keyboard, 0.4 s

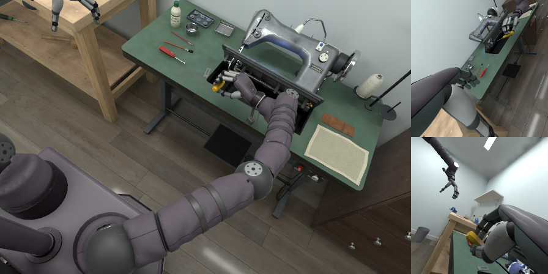R 154 761 647, -69 58 42, -38 -79 47, 16, tips 14 24 140, 21 56 141, 4 55 140, -14 52 136, -27 53 121. L -351 622 742, 0 100 0, -87 0 -49, 114, tips 15 25 137, 21 -109 140, 4 -110 141, -13 -110 136, -28 -109 119. Camera 1646, 12 87 48, 99 -14 0

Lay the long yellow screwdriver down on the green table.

R> d2 f1 x15
